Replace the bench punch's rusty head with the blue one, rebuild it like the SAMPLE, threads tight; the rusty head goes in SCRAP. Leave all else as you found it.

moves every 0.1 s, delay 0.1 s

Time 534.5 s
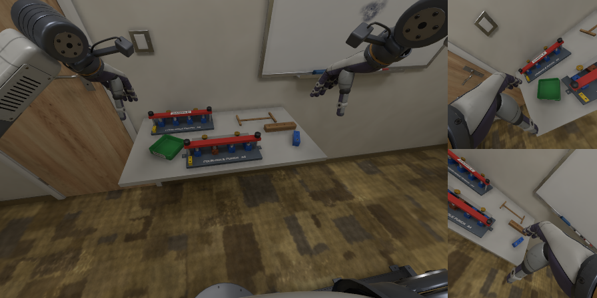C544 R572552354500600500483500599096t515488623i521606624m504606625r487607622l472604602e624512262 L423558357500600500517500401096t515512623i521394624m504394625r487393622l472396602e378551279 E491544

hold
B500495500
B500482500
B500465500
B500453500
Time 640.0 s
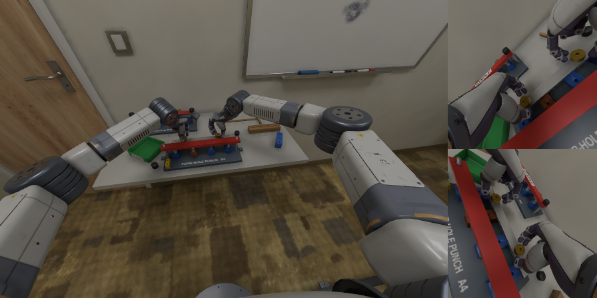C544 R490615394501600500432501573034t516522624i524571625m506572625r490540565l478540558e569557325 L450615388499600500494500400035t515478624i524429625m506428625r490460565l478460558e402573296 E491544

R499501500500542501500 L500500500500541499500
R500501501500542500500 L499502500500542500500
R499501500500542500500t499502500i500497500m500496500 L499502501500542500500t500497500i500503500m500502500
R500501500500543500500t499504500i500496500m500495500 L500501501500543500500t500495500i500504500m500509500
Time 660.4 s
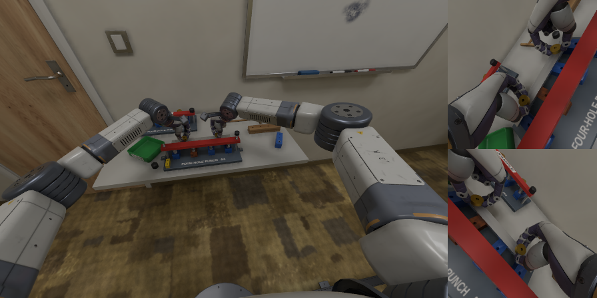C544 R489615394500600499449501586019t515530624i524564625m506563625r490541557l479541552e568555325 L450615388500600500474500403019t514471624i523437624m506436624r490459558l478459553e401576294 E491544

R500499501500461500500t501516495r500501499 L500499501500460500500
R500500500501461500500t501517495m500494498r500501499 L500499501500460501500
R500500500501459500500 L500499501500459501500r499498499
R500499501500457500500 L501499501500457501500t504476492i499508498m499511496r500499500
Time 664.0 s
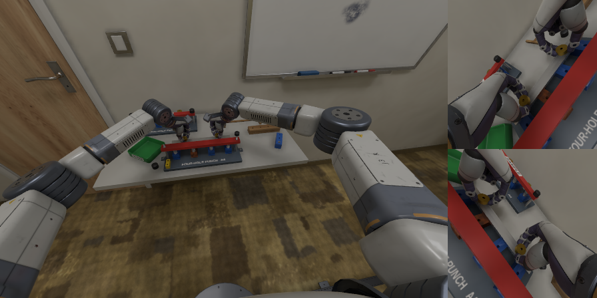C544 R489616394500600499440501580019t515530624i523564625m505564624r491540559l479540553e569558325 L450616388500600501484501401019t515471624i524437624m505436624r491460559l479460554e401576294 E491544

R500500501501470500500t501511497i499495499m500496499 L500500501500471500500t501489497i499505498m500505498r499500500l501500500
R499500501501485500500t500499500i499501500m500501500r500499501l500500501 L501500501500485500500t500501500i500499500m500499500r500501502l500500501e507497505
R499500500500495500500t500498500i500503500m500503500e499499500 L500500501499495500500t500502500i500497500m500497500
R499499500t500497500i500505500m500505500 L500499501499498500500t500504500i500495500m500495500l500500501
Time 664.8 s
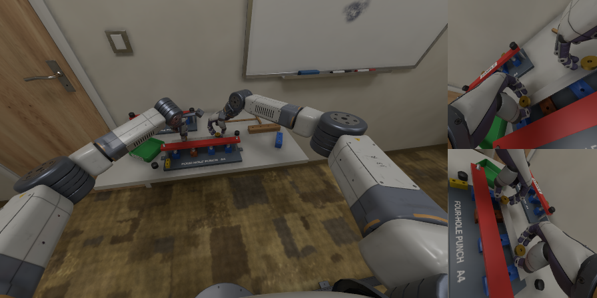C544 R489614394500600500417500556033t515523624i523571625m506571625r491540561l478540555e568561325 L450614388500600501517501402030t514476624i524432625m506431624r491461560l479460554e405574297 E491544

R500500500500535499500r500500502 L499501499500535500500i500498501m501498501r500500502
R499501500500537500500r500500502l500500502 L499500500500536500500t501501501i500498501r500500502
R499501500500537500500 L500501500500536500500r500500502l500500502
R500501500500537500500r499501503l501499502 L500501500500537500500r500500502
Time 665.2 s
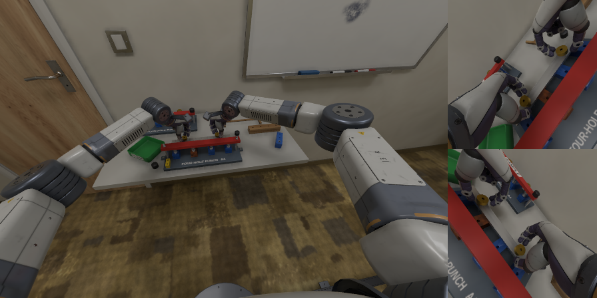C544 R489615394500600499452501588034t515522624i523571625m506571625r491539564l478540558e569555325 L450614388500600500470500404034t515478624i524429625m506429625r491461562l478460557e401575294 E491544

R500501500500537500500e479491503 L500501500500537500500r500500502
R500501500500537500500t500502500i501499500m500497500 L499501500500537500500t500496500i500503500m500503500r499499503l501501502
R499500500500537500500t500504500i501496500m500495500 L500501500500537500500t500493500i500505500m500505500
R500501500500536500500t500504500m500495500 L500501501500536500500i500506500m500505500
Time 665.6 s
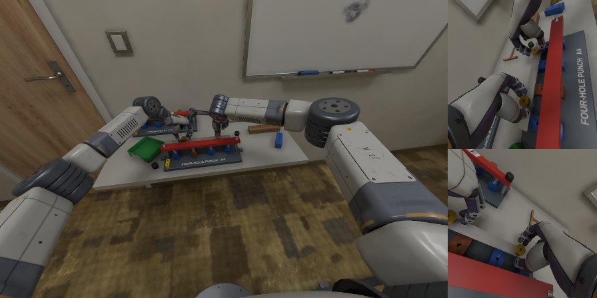C544 R489615394500600500503500600032t515523624i524571625m506569625r490540566l479539560e561553326 L450615388500600500427500432031t515476625i524430626m507430625r490460566l479461559e404575296 E491544

R500501500500526500500t500504500i500496500m500495500 L501500501500527500500t500495500i500505500m500505500
R500501500500512500500t500504500i500496500 L501500500t500495498i500502499m500502499r500500499l500500499
R500500500500503500500i500496500m500500499 L500500499501503501500t501485495i499505498m499505497r500500497l500500498
Rt500502500i499500500m500498499 Lt503476491i498510497m499508496l501500497
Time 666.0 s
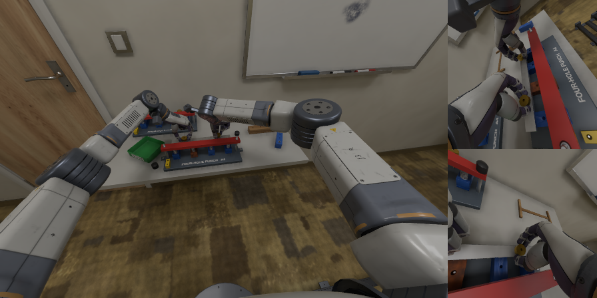C544 R489616394500600500532500595023t515527624i524565625m506565626r490540566l479539560e552554327 L450616388500600500410500457022t515472625i524435625m506436625r490460566l479461560e414572301 E491544

Rt501512497i499497499m500492497r500500498l500500498 L501500500500500500500t503474490i498512496m499510496r500500497
Rt502519494i499493498m499488496r500500497l500500497 Li498513496r500500497l501499497
Ri499493498 Lt503475490i498514495m500510496r500500497
Rt501518494i499493498m500488496r500500497l501501497 Lr500500497l500500498
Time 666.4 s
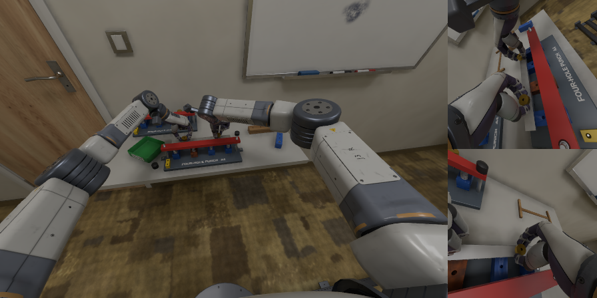C544 R489616394500600500532500595019t516530624i524564625m506564625r490540564l479539558e552554327 L450616388500600500410500457018t514470624i523435625m505437624r490460562l479460556e413572301 E491544

Rt500517495i499493498r500500497 Lr500499497l500500498
Rl501501498 Lt504474491l500500498
R501500500r500500497l500500498
Lm500509497r500499498l500499498
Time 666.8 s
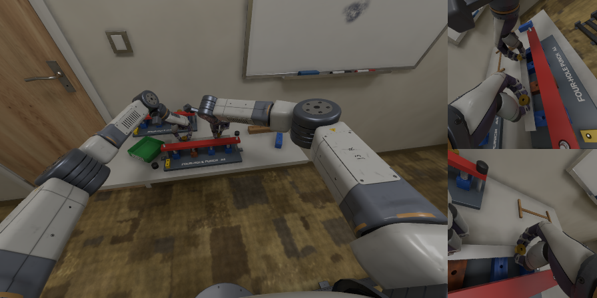C544 R489616394500600500532500595019t516530624i524563624m507564626r490540561l479540555e552554327 L450616388500600500410500457018t514470624i523436625m506438624r490459559l479460553e413572301 E491544

Rt499516495i499495499m499489496r500501497l500500498 Lt504476491i499512496m500508497
Rt499515495m499490496l500501498 Lt504477492i499511497m500507497r500499498
Rr500501498 Lt503479493i499510497m500506497r500499499l500499499
R500500501500495500500t499513496r500501499l500501499 L501500500500495500500t503481494i498509498m500506498
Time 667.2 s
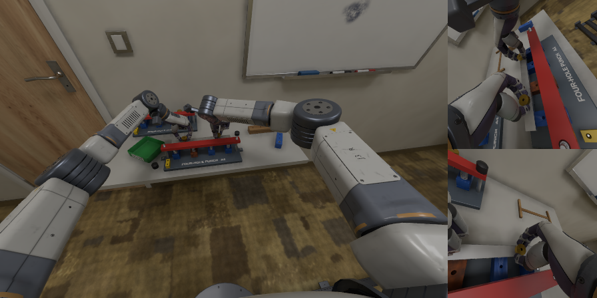C544 R489616394500600500532500595019t516530624i524563625m506564626r490541558l478541552e552554327 L450616388500600500410500457018t514470624i524436625m506437624r490458557l478459552e413572301 E491544

R500500501500478500500i499496498r500501499l500501499 L501500501500478500500t503482494m500505498r499499499
R501500500500463500500m500491496r500501499e533497498 L501500500500462500500e465508483
R502499500500455500500t500514496i499497499r499501499 L501499500501455500500t503483495i499509497
R501499500500454500500t500520493i499494498m499488495r499501499 L501500500501454500500t502482494e480504489
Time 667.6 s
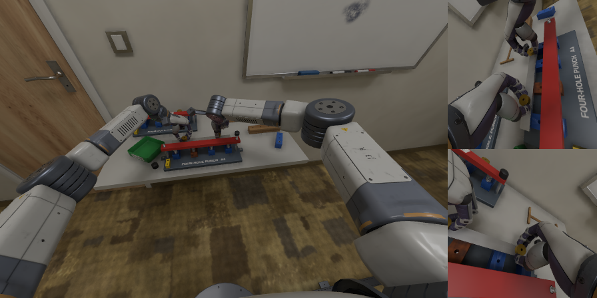C544 R489615394500600500498500600019t516529624i523563624m506564625r490542556l478542551e559553327 L450615388499600500430499428019t515470624i523435625m506437624r490457556l478458551e406574297 E491544

R501500500500456501500t501525491i499491497m499486494e524503496 L501499501500456500500t503481494i499510497m500506498e493504495
R501499501500459501500t501526490i499490497m499485493r500501500 L501499500500458500500t503479493m500507497
R501498501500460501500 L501499501501460500500t503478492i498511496
R501499501500461501500 L501498501501461500500t503479493
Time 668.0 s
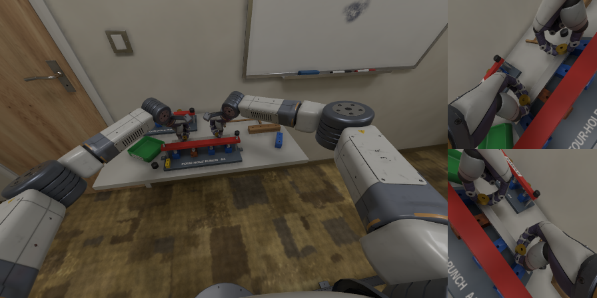C544 R489615394501600500441501580018t516530624i524563624m506564625r490543556l478542551e569554325 L450615388500600500484500401019t514470624i524436625m506437624r489457556l478458551e401575294 E491544

R501499501500461501500t501524491 L501498501500461500500
R500499501500460500500t500523492m500485494 L501498501500460500500t504477492e524495513
R500499501500457500500t500522492i498492497m500486494 L501498501500457500500
R500499501500462500500t499521493i499492498 L501497501500462501500t505476492m500508497
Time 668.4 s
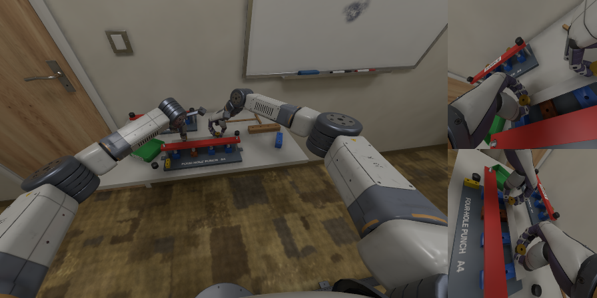C544 R489614394501600500407501536018t516530624i524563624m506564625r490543556l478542551e566562326 L450615388500600500539500408019t514470624i524436625m506437624r489457556l478458551e407575298 E491544

R500499501500478501500t499520493i499493498m500487495 L501498501500478501500
hold
R500500500500499500500t499519494i499494498m499488495 L500499501500499500500t505477492
R500500500t499517495m499488495
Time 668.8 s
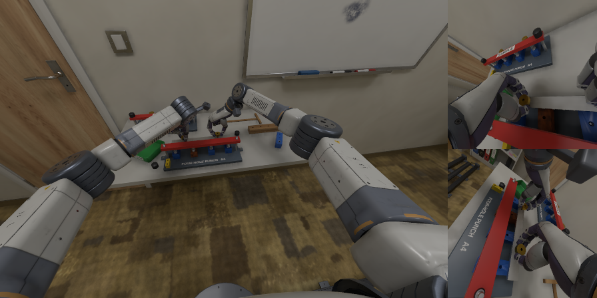C544 R490614394500600500400500510018t516530624i524563624m507564626r490543556l478542551e556564326 L450614388500600501562501422019t514470624i524436625m506437624r489457556l478458551e415574301 E491544

Ri499495499 Lt505479493m499507497
R500499501t498511497i499498500m500492497 L501498501i498510497
R500496501 L501494501t505480493
R500491501 L500490501t505479493
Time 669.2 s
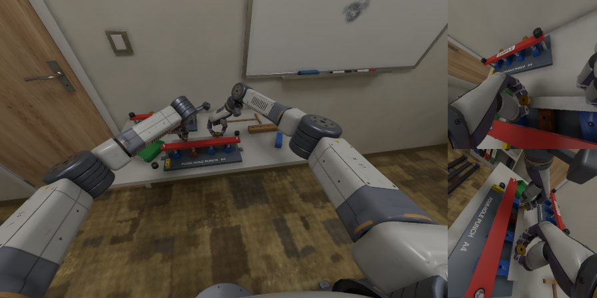C544 R489614394500600500400500510019t516529624i524563625m506564626r490543556l478542551e556564326 L450614388500600501562501422019t514470624i523436625m505437624r489457556l478458551e415574301 E491544

R500485501i499497499 L500485501
R502484503500504500500t498511497 L496484504499503500500t503477492i499513496m500508497
R504487508500513500500t499509498i500498499m500492497 L489487510499513500500
R509492515500525500500 L479495519500524500500
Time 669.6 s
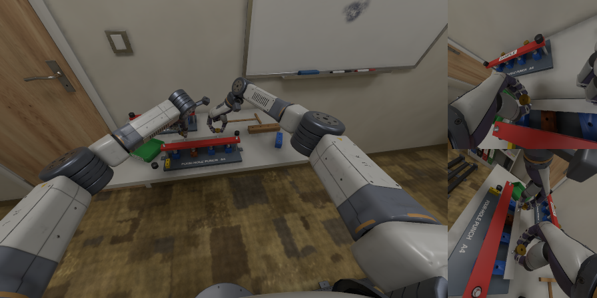C544 R490608395500600500401500514020t514529624i523563625m506564626r490543556l478542551e556562326 L449608389500600500560500420018t516469624i523435625m505438624r489457556l478458551e415571301 E491544

R513497524500538500500t500511497 L470507527500535500500t502478492e479499492
R515502528500545500500 L467521529500538500500t502479493m500507497e485503494
R514510528500543500500t500513496i499498499m500491496 L472535525500532500500e496510496
R512521524500538500500t501515496i499496499m499489496 L481544518501523500500e504515498
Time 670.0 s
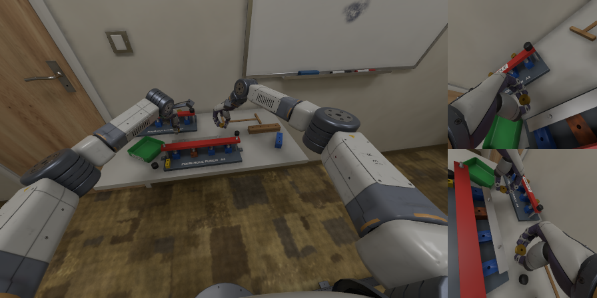C544 R495608405500600500422500562020t515529624i524563625m506564626r490543556l478542551e563559326 L438613399500600499517500401018t515469624i524435625m505437624r489457556l478458551e409571299 E491544

R511536521500534500500t501519494i499494498m499488494 L489543511501515500500t502480493i498512496
R509543518501529500500t501522493i499492498m499486494e485510501 L493534506501509500500
R506542512501521500500 L497520503
R503532507500513500500t501522492 L499509501t501488497i499507498m500504499
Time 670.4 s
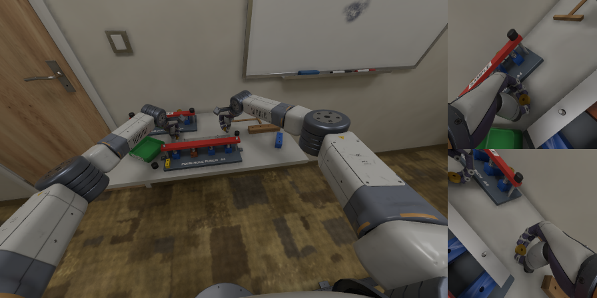C544 R499623413500600500456500590018t515530624i524562624m506564625r490543556l478542551e560560326 L433628403500600500498500400018t515469624i524435625m506437624r489457556l478458551e411576299 E491544

R502519503t501520493i499494498 L501503500500500500500t500498500i500501500m500501500
R501509501t500512497i499496499m500492497 Lt500502500i500498500m500498500
Rt500502500i500499500m500498500 Lt500503500i500496500m500496500
Rt500498500i500502500m500502500 Lt500508500i500492500m500492500r500501501l500501501
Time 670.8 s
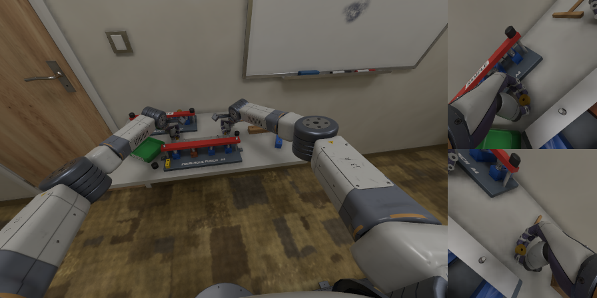C544 R500630415500600499463500593019t515529624i524563625m506564626r490543556l478542551e556565326 L433630404500600500498500400022t515472624i524433625m506436624r489457556l478458551e412577299 E491544

Rt500497500i500504500m500504500 Lt500510500i500493500m500492501r501503503l500500503
Rt500493499i500508500m500508499r500499501l500499501 Lt500506500i500496500r500502506l500501503
Rt500492500i500508501m500508500r500500503l500500503 Lm501497501r500501504l501503504
Rt500495500r500499504l500499504 Lr500500503l501502505
